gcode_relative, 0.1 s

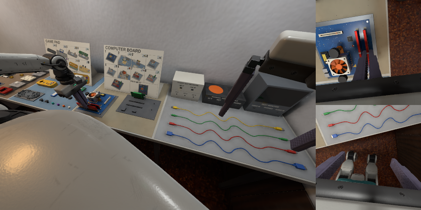R 370 -46 296, 0 0 -100, 0 -100 0, 128. L 211 643 46, 0 0 -100, -93 -38 0, 5. Head 38 46. Camera 133 49 497, 54 42 -73, 61 -79 0

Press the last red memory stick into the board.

T2 G91 G1 X0.0 Y-0.1 Z-2.3 A0.0 B0.0 C0.0 S0.0
